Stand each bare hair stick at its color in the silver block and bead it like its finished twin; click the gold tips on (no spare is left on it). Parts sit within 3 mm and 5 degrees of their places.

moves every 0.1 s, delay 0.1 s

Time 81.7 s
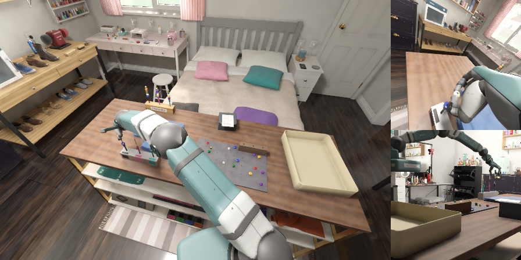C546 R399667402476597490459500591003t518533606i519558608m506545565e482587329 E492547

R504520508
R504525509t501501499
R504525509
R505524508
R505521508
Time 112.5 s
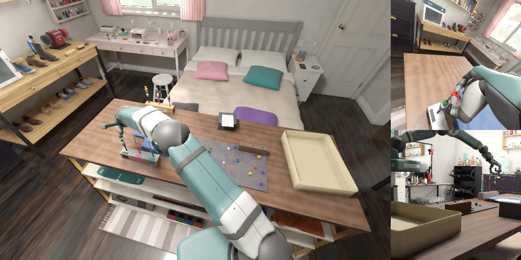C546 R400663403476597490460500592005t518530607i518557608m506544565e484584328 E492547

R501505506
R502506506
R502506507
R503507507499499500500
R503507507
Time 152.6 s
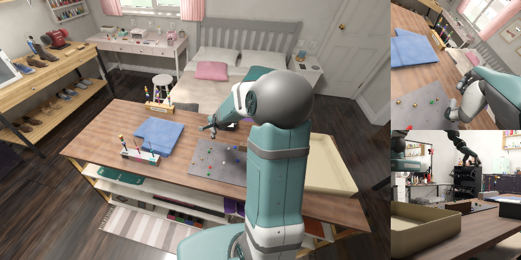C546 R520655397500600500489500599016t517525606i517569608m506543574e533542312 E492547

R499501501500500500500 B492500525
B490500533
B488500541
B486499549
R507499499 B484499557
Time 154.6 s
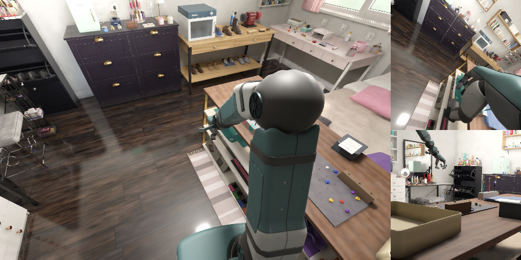C546 R521654391501600500489500599016t517525606i517569608m506543574e536539300 E492547

R507500501 B481500559
B484500553
B487500545
B489500537
R503500501 B491500529
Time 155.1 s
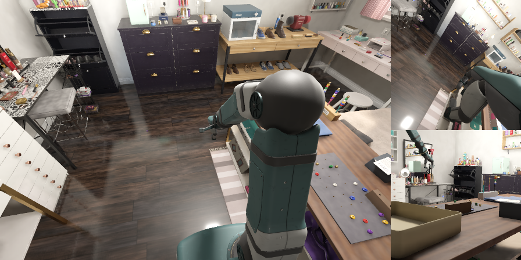C546 R521655391500600500489500599016t517525606i517569608m506543574e535539301 E492547

B493500520
B496501511
R501500500
B503501500
B508501500
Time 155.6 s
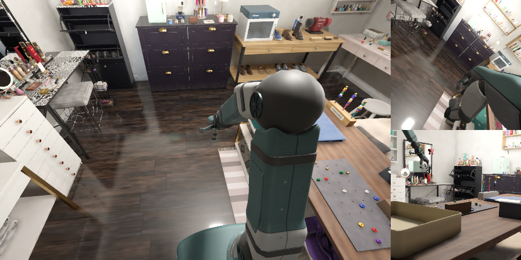C546 R521655391500600500489500599016t517525606i517569608m506543574e535539302 E492547

B512501500
B516501499
B520500500
B524500500
R500501501 B527500502
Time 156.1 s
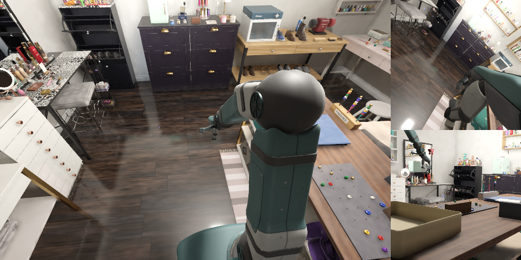C546 R521654391500600500489500599016t517525606i517569608m506543574e534539303 E492547

B531500503
B536500503
B540500504
B543500505
B546500506
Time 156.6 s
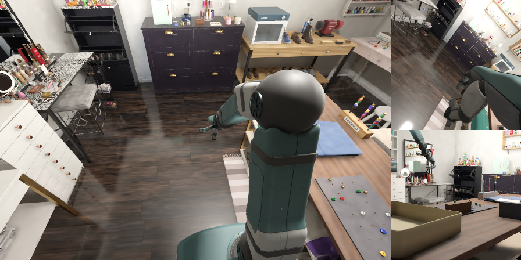C546 R521655391500600500489500599016t517525606i517569608m506543574e534539304 E492547

B550500507
B553500508
B555500509
B558501510
B561501511
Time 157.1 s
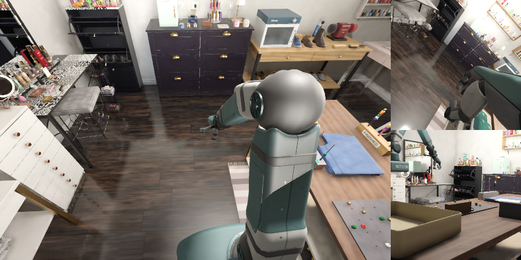C546 R521655391500600500489500599016t517525606i517569608m506543574e534539305 E492547

B564501510
B566500510
B568501511
B570501512
B571501512
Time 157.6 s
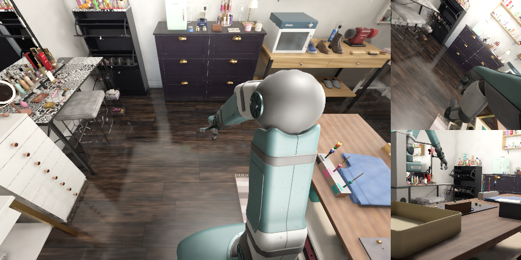C546 R521655391500600500489500599016t517525606i517569608m506543574e535539301 E492547

B573501512
B574501512
B575501512
B574501512
B576501512
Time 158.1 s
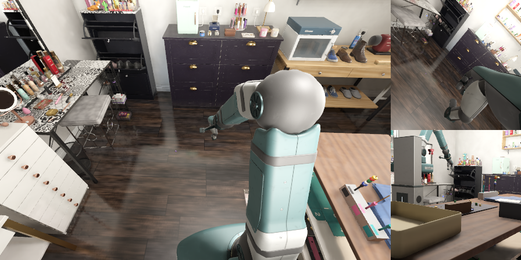C546 R521655391500600500489500599016t517525606i517569608m506543574e535539301 E492547

B576501512
B576501512
B575501512
B575501512
B574501512
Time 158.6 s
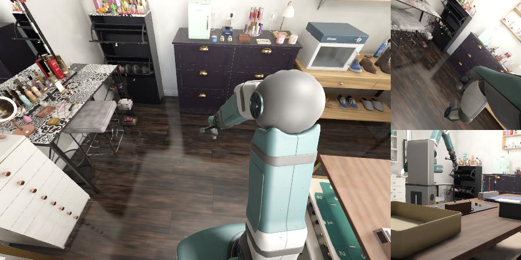C546 R521655391500600500489500599016t517525606i517569608m506543574e534539306 E492547

B573501512
B573500512
B571500511
B569501512
B568501513
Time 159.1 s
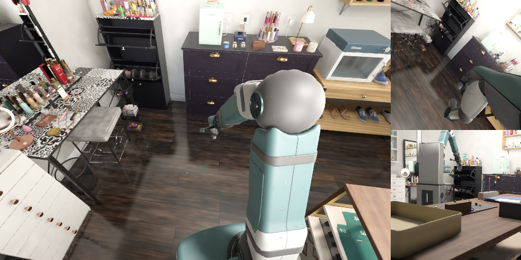C546 R521655390500600500489500599016t517525606i517569608m506543574e534539305 E492547

B565500510
B563500510
B560501512
B558501511
B555500508
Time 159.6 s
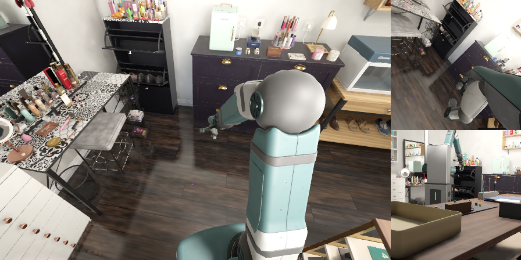C546 R521655391500600500489500599016t517525606i517569608m506543574e534539304 E492547

B552500508
B549500510
B546500509
B542500507
B539500507
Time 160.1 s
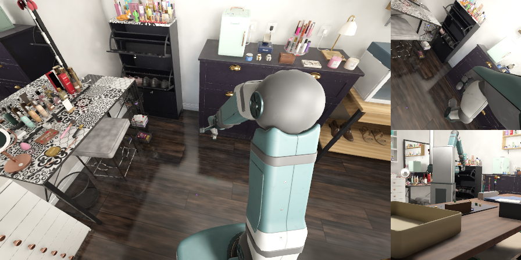C546 R521655391500600500489500599016t517525606i517569608m506543574e534539304 E492547

B535500507
B531500506
B527500505
B523500504
B519500504
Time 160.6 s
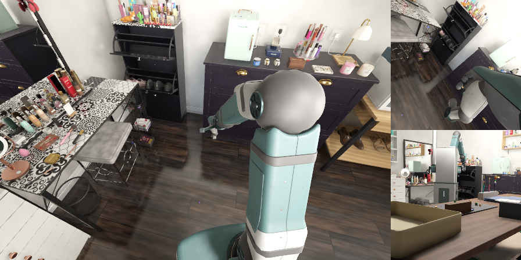C546 R521655391500600500489500599016t517525606i517569608m506543574e535539302 E492547

B514500503
B510500502
B506500501
hold
hold
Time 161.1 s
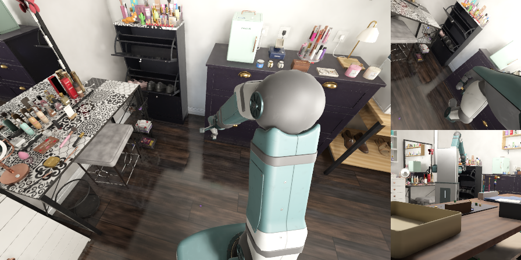C546 R521655391500600500489500599016t517525606i517569608m506543574e535539301 E492547

hold
R500501500
R500503500e500503500
R500507500e500507500
R500510500e500511499
